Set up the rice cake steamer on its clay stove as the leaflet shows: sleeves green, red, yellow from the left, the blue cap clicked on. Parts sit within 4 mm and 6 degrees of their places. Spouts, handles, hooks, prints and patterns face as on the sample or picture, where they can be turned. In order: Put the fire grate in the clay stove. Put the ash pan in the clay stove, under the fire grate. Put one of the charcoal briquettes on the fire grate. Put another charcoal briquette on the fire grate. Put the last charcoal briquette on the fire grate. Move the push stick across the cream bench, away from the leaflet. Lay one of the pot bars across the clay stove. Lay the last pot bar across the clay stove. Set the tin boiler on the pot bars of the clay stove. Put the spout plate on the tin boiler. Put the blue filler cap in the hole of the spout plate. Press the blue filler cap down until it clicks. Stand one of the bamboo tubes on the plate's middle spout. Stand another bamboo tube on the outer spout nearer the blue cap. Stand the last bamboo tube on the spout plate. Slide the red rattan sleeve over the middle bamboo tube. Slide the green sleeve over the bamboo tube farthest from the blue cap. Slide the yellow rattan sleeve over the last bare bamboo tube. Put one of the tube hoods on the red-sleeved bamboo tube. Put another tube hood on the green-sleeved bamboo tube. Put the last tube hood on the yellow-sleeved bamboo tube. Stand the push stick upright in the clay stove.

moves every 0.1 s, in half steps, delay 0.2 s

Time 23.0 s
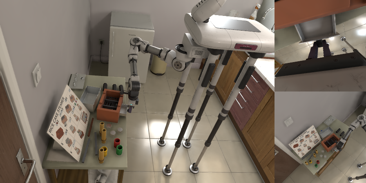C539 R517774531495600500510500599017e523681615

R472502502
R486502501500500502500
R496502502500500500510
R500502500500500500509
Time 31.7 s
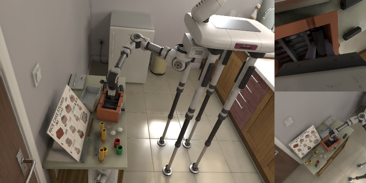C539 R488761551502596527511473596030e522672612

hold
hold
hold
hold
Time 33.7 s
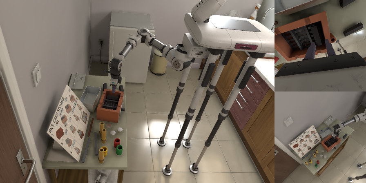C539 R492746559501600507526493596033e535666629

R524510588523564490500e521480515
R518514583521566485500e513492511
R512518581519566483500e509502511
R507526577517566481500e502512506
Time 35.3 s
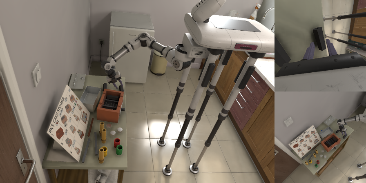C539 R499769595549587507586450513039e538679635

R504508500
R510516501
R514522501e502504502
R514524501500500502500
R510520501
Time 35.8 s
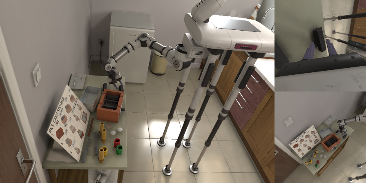C539 R501772595549587507586450513039e538680635

R508514501500500500488
hold
hold
hold
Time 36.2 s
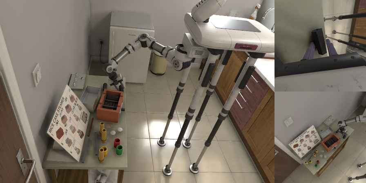C539 R502775595549587507586451513039e539681636

hold
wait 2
R500488500
R500472498500498500500
R497446492500492502500
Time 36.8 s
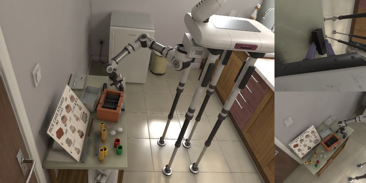C539 R502775595549587507586451513030e539681636

R495428482500484502500
R490414465500470504500e491440481
R486414447497458508500
R481424432497448510500
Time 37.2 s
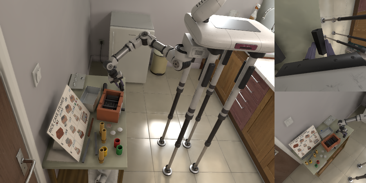C539 R501761592546588512585453523030e539672635

R479436426495442508500
R478448418493440508500e467466450
R476454414493440508500
R476460410491442507500
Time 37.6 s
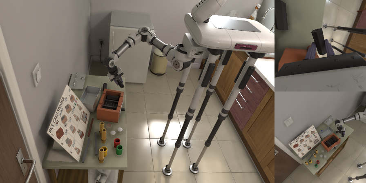C539 R498748579534591524574458552030e533663626

R476464408491442507500
R476468406490440505500
R475472402490440505500e470492442
R475482398490446503500e468498436
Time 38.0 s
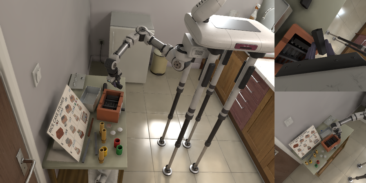C539 R493740560517594530548465581030e527661616

R477494398492454503500e467506432
R480520416494468502500e468522438
R486540439496480502500
R492546467498490500500
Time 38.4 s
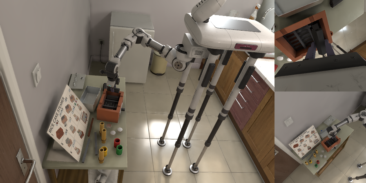C539 R488737540505596528516472595030e520662602

R499534488
R500518500
hold
hold
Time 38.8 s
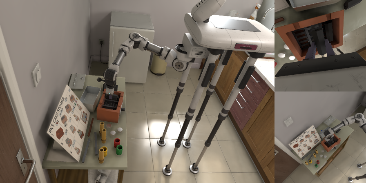C539 R486745534503596527510473596030e518667599

R500500500
R500502500
R500510498
R500520498
R500530498
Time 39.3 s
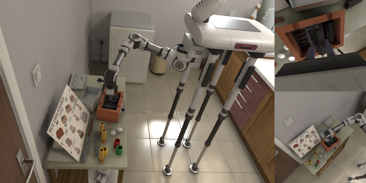C539 R486746534503596527510473596030e518667599

R500532500
R500532502e498512500
R500530502e498508498
R500528504
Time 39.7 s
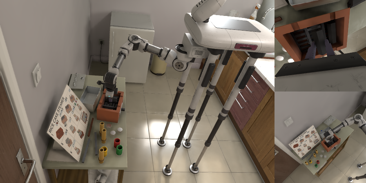C539 R486753534503596527510473596030e517671598

R502524506
R500522506
R502520506
R500518504
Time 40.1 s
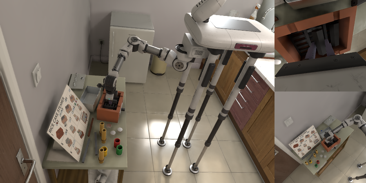C539 R486758535503596527510473596030e517673598

R500516502
R500510500
R500504498500500500510
R500500498500500500503
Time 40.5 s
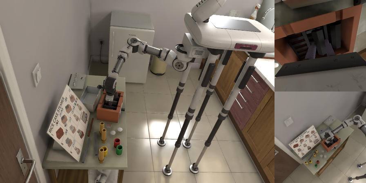C539 R486761535503596527510473596030e516675598

R500500500
hold
hold
hold
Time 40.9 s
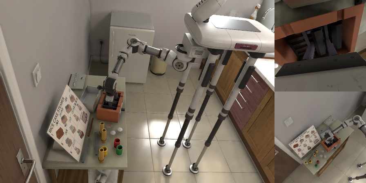C539 R486762535503596527510473596033e516675598

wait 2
R500496500474500502500
R500492500454500505500e535510595
R500492498458502505500
R499496488478500502500
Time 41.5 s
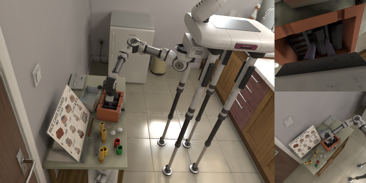C539 R486761535501599512510488599033e520677608

R499500488492500501500
R498500494
R500486502
R500470502
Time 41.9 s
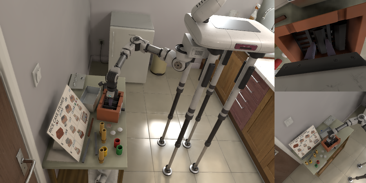C539 R486760533500600502511498599033e522678612

R500442502
R499420508498504500500e513458515
R497424536494514500500e529458542
R498446564490526501506e545470567
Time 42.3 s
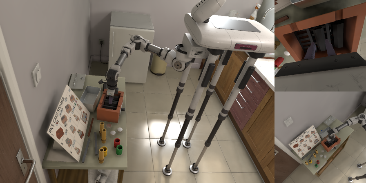C539 R486750534500600501512499599033e523673614

R496476584484542503500
R492500592479556507500
R491518596477564510500e583520598
R489524593477566512500e588522590
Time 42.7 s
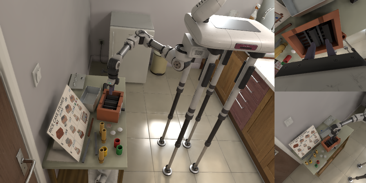C539 R485743547497600493533508594034e535670630

R490528591479566517500e589522578
R487530593481568519500e589522568
R485532593485568521500
R481534593486566521500
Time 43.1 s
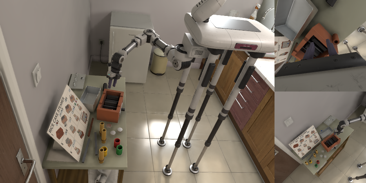C539 R483748566481597483570526567039e553675647

R477542593488564523500
R476550591492562524500
R469560576495550520500e535558514
R464566558497534514500e510554501
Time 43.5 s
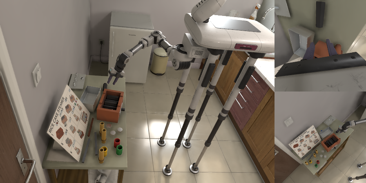C539 R479756586459590488586543526039e568684655

R468558534500518506500
R479542513
R490520501502502500500
R496506500
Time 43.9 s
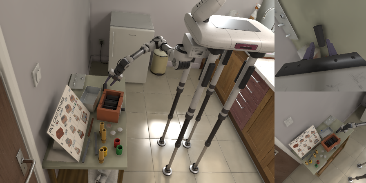C539 R473768596450586496586550506039e569694655

hold
hold
R494508502
R490516503
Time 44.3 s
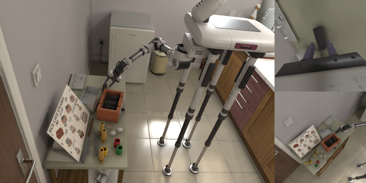C539 R472769596450586497586550506039e568694654

R488524501
R486524499
R488520499
R492514499500500500488
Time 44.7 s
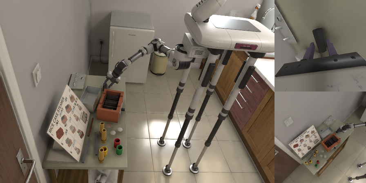C539 R470773597450586497586550506039e566697653

hold
R498502500
hold
hold
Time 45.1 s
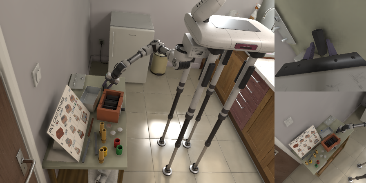C539 R469775597450586497586550506035e566699653

hold
R500498500e496492500
R500488500e498486502
R502472500e502480504
R504444498e507466509
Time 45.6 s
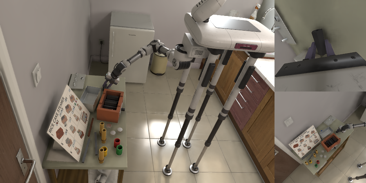C539 R469774597450586497586550506030e565697653

R508422495500496500500e507450509
R522404477500486498500e509436509
R535402456500476496500
R545416433501462492500
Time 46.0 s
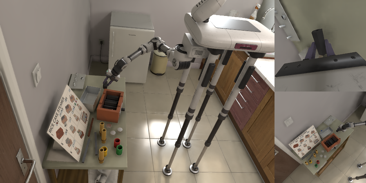C539 R471760595450587495586550510030e567688655

R548434417503450490500e492440495
R547452407503442490500e477450486
R543464401505440490500e465462482
R535474398505440492500e450482472
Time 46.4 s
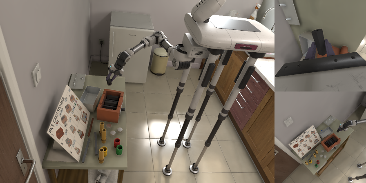C539 R479746582458589484583545533030e566676654

R529480396507440492500e438488464
R521486395507440492500e427492453
R515488395507440492500
R507488396508440495500
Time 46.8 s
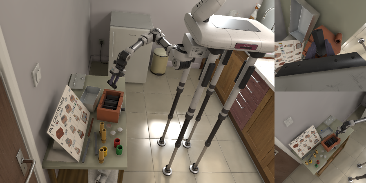C539 R486741561473592473564539567030e553673647

R501492396508440495500
R494494391508444497500e412502412
R490498391508452499500e416500404
R489512401506466500500e432508413
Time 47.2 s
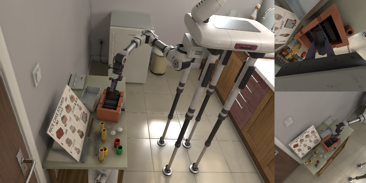C539 R487739536491595470527531591030e536674632

R492528419504478500500e449520428
R493532453e471516456
R495528482
R498518498498500500500
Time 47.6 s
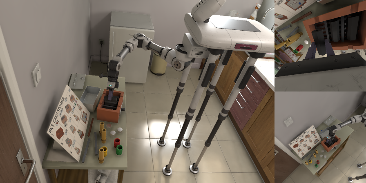C539 R485743520497596472510528596030e524676617

R500506500
R500500500500500500500
R500498500
R500500500
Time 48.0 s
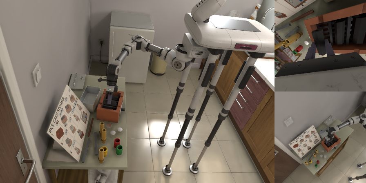C539 R485746519497596472510528595030e524678617

R498510502
R498522502
R498530502
R500532500
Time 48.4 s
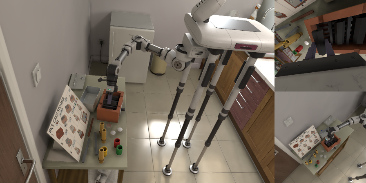C539 R484747519497596472510528595030e524679617

R500532498
R500530496e498510498
R500528496
R498524496
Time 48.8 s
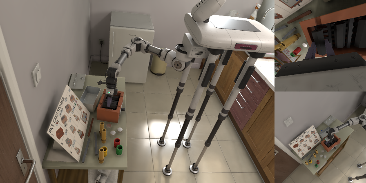C539 R484754519497596472510528595030e524682616

R498522494
R500520494
R500518496
R500516500
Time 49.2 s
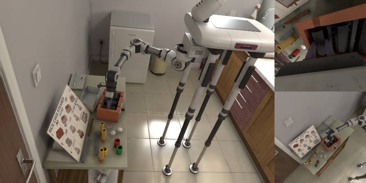C539 R484759518497596472510528595030e523685615

R500510500
R500504500500500500510
R500500500500500500503
hold
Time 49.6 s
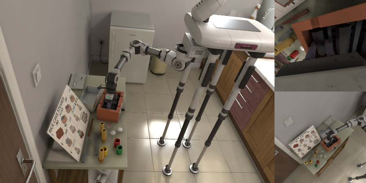C539 R484761517497596472510528595030e523686614

hold
hold
hold
hold
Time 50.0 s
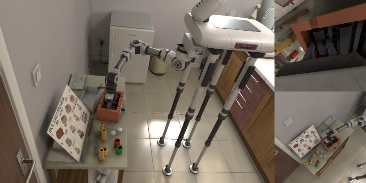C539 R484761518497596472510528595035e523686614

hold
hold
R500498502526500498500
R500492504548500495500e460444409
R500492504544500497500e468446418
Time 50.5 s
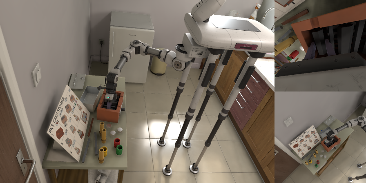C539 R484761518497596473510527596034e521685612

R500496506524500498500
R501498508
R500496504502500500500
R500486502
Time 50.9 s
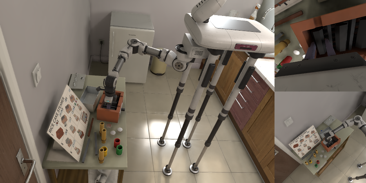C539 R484760519499600498510502599033e517678600

R500472502
R500442506
R498422506500496500500e507460509
R483422491500482500500e501460488
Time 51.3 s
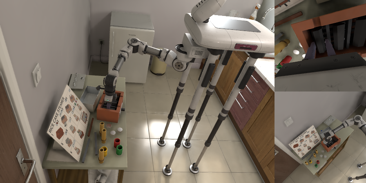C539 R484754519499600499510502599033e518675602

R468442470500464500486
R457472451502446498500
R452496443502434498500
R450512440500426500500e479524424
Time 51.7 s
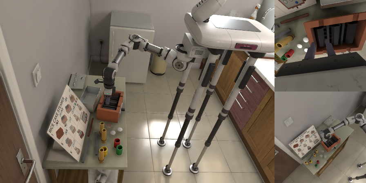C539 R479742515500600499487501599033e516670596

R452520443500424500500
R454528447500422502500
R456536447500422502500
R457542451500422502500e495532429
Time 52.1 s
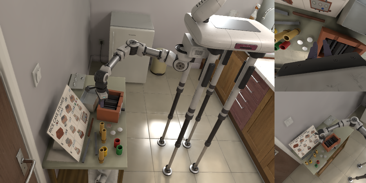C539 R470744504501600499445501583019e513677581

R463550455500422502500
R467560462500422502500
R472568468500426502500
R480576477500438502500
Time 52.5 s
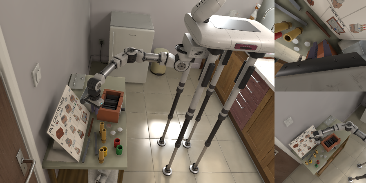C539 R461755493501600500406501535019e512685567

R485580483500454502500e507542458
R493566491500474502500
R496544496500490502500
R498520500
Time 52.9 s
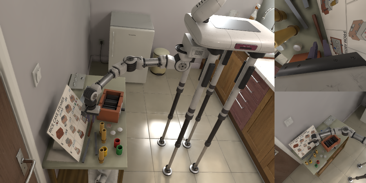C539 R457769490500600500400500503019e513694558

R500508500500500500500
hold
hold
R502508500
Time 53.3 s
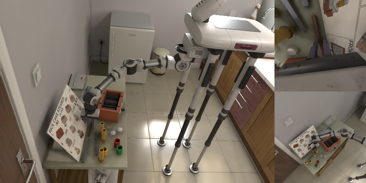C539 R457773490500600500400500501019e514695558

R502518500
R502524498
R500520498
R500516500
